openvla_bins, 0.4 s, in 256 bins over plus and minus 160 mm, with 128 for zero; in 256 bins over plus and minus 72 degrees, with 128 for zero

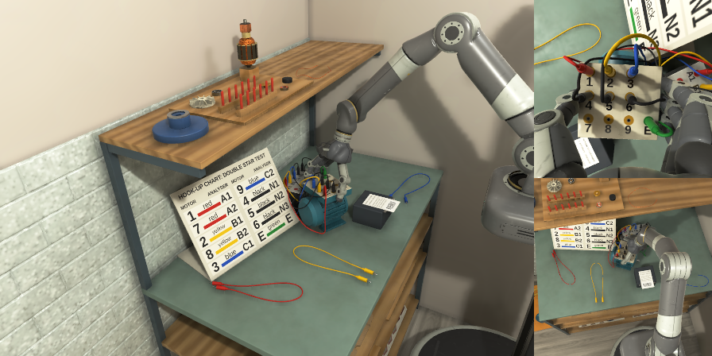R 210 30 1471, -27 92 30, -51 -40 77, 125, tips 0 -80 175, 30 68 179, 0 69 178, -30 67 179. Base. Camera 910, -6 -87 -49

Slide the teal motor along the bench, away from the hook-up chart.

134 123 137 128 124 126 184 128 128 128 128 128 128 128 128 128 128 128 128 128 128 128
